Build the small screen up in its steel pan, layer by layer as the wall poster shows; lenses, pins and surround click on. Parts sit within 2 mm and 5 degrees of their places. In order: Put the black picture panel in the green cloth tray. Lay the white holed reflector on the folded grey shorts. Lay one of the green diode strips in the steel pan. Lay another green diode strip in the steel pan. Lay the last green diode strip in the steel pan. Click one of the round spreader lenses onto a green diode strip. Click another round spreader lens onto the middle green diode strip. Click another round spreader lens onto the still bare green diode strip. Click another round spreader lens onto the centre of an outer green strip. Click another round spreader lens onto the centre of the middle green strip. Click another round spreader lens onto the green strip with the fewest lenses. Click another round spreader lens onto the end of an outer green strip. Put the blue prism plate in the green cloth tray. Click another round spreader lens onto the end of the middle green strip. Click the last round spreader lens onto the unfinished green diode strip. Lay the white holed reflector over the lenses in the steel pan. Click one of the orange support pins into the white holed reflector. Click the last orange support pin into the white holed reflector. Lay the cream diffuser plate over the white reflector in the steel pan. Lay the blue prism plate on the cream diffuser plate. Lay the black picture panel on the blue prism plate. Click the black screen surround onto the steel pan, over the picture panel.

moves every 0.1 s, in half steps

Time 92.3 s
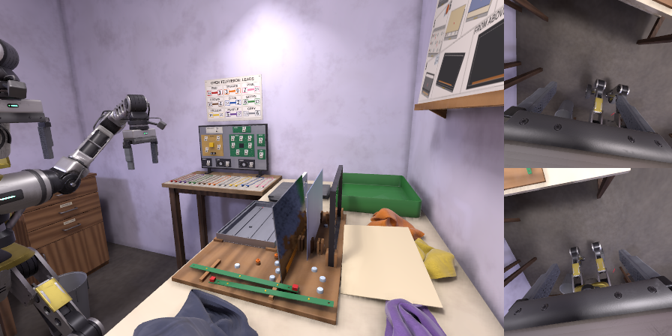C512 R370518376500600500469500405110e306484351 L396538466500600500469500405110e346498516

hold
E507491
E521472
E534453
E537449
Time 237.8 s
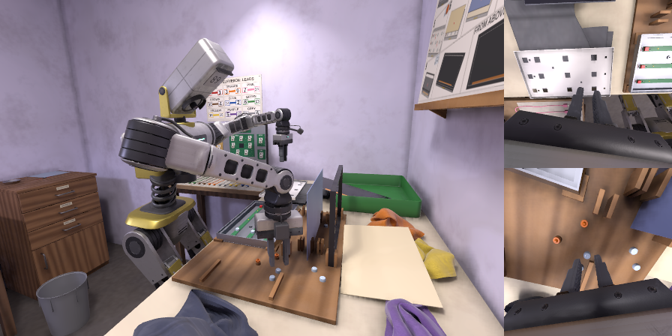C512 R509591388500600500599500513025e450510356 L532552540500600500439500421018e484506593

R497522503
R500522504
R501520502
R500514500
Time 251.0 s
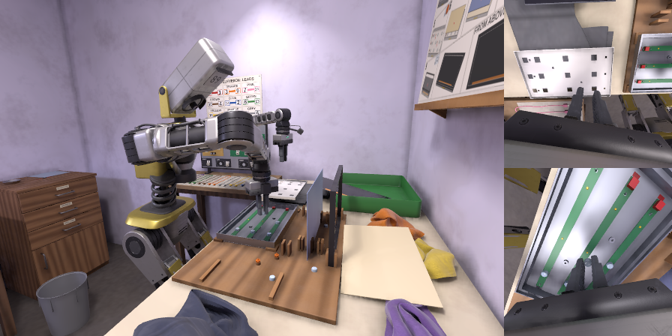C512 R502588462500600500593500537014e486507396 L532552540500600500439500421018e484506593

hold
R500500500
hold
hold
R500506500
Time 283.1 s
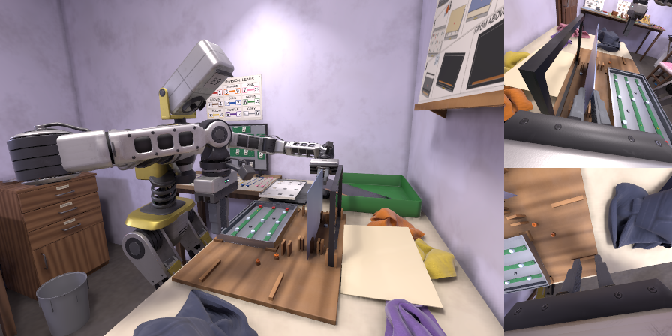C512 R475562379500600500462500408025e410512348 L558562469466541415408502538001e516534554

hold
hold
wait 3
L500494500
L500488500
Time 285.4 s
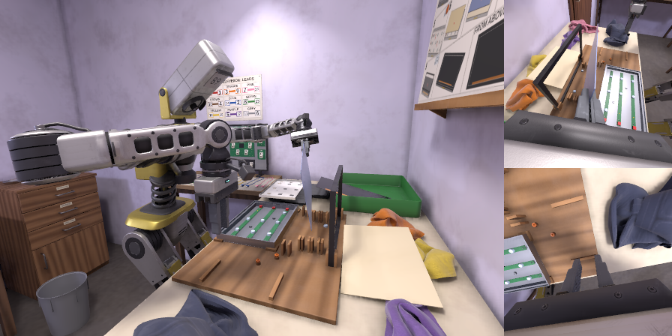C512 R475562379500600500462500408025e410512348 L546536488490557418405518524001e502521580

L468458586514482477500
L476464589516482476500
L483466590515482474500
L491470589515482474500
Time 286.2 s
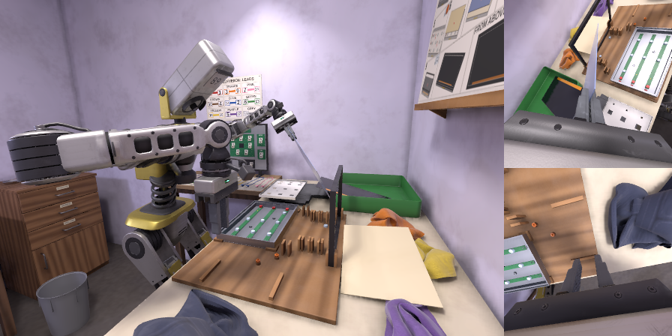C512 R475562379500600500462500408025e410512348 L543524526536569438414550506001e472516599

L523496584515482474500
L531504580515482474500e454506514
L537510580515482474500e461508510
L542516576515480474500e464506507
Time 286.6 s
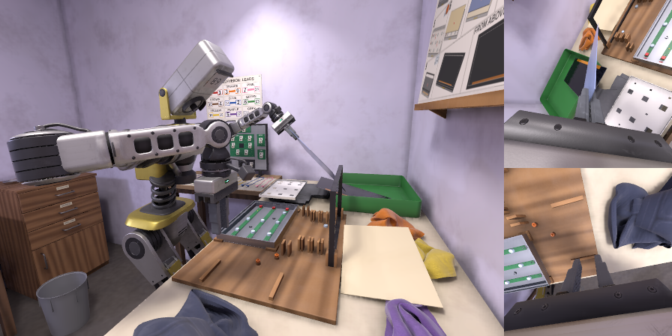C512 R475562379500600500462500408025e410512348 L550525544557567452424565501001e461517602

L546522571515480474500
L550530565515482474500
L555536561515482474500
L561544554517480473500
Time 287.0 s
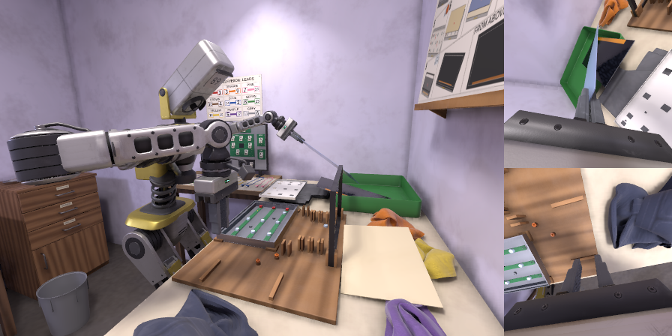C512 R475562379500600500462500408025e410512348 L561532558575558469439579500001e456516603

L565548548517480473500
L568554540515482474500
L571560532515482474500
L567560519514484477500
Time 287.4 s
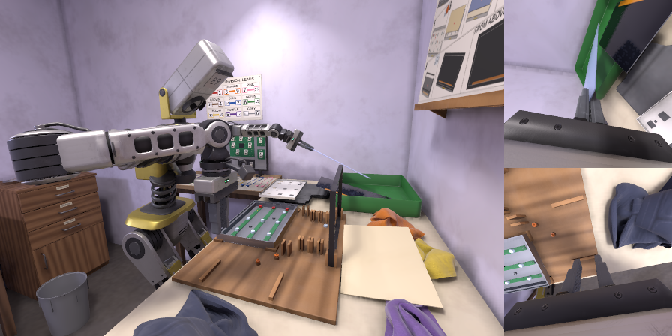C512 R475562379500600500462500408025e410512348 L576544566588545487455589503001e460516602

L562556508512486477500
L562554501513486479500
L562554497513486479500
L557548490509486481500
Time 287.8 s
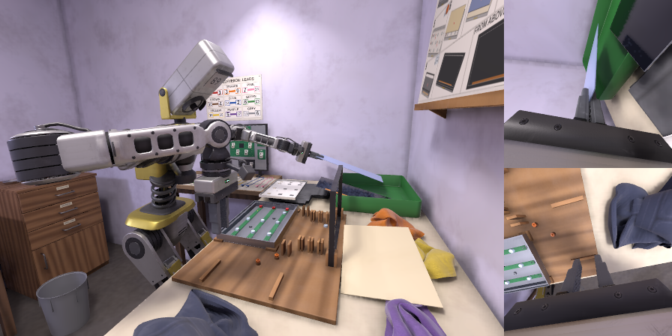C512 R475562379500600500462500408025e410512348 L589556567595532500468595508001e473519599

L543536488506490484500
L528522490504494489500
hold
L504502498
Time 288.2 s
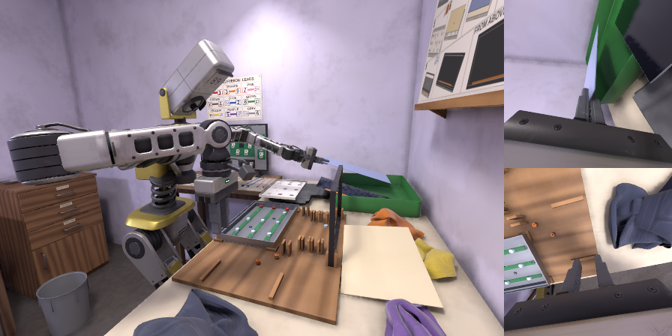C512 R475562379500600500462500408025e410512348 L594560565596526505474596509001e481521595

hold
hold
L499506498501500497500
L499514498
L499526498502502499500
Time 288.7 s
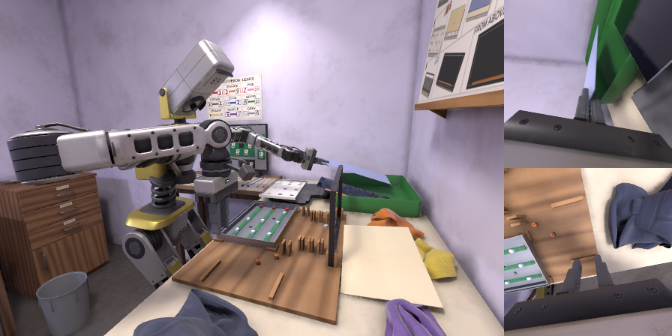C512 R475562379500600500462500408025e410512348 L594562565597525505474596509001e482522595

L499536498502502499500
L499546498
L500548500501500497500e519508489
L499544498
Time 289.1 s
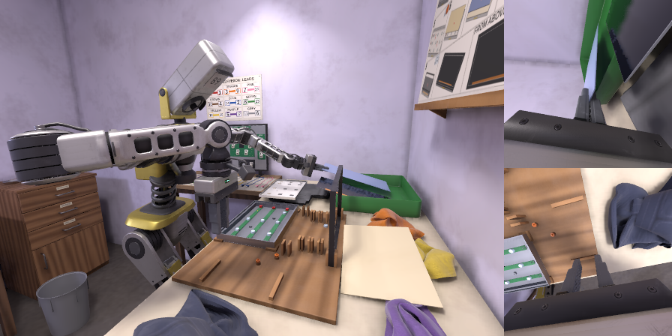C512 R475562379500600500462500408025e410512348 L594571565597525504474596511001e485524593

L500536500
L500530500
L501520502
L499512498
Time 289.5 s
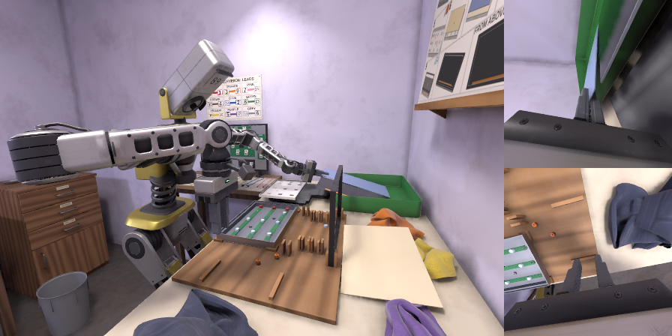C512 R475562379500600500462500408025e410512348 L594578565597525504475596511001e487526592

L499506498
L500504500
hold
hold
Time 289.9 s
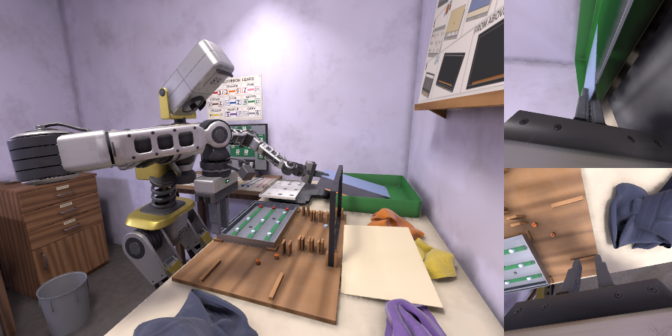C512 R475562379500600500462500408025e410512348 L594578565597524504475596510001e487526591

L500500500501500502525
hold
hold
hold
hold
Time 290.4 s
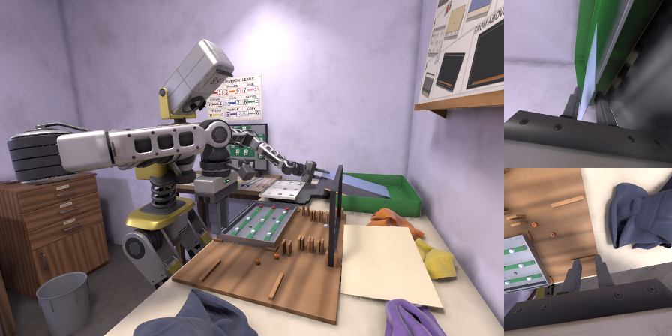C512 R475562379500600500462500408025e410512348 L594578564597525504475596511026e487526591

hold
L498500501
L489498500
L476494500
L460490498
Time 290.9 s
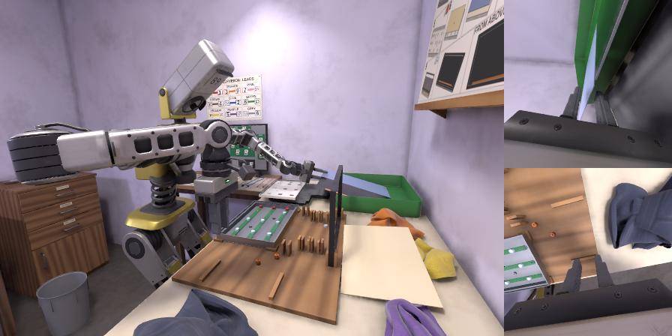C512 R475562379500600500462500408025e410512348 L591578565597525504475596511026e485525593

L446486495498498501495
L438484488493494505500
L439484476489488509500
L448484461482484514500
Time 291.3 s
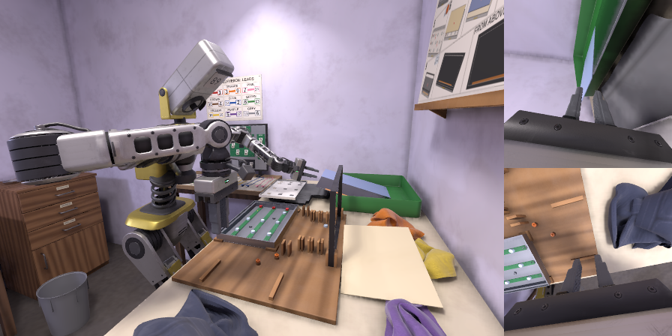C512 R475562379500600500462500408025e410512348 L578574561595530508470595503021e478522597

L457484451478480519500
L466484441476478521500
L471486430476480521500
L477488423476480521500
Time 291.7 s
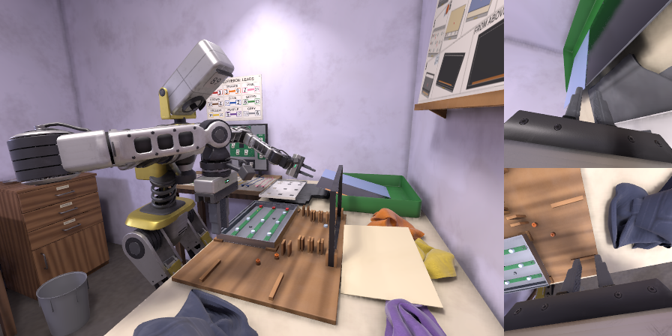C512 R475562379500600500462500408025e410512348 L570571548587546516457588481021e481522595

L480488419476480521500
L485488415476480521500e570500454
L487490410477478523500
L490492406477478523500
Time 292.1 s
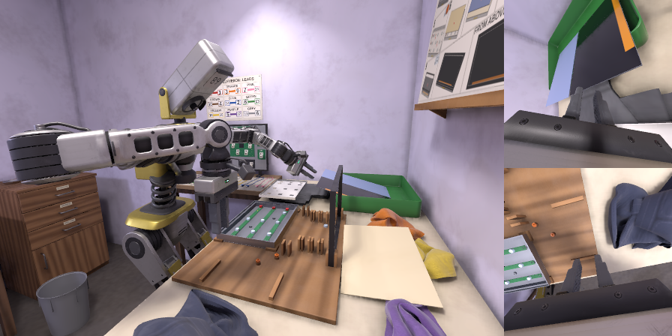C512 R475562379500600500462500408025e410512348 L567569529576562519448575460021e495523586

L489496404475480522500
L490498402475480522500
L491502399477480523500e562502421
L493506398477480523500e555502417
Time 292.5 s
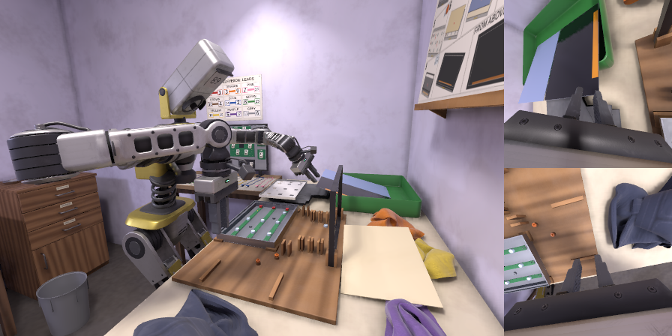C512 R475562379500600500462500408025e410512348 L565569508561577517444557440021e509524570

L495508398476480521500e547502418
L492512397476480521500
L491516395477482523500
L489524396477482523500
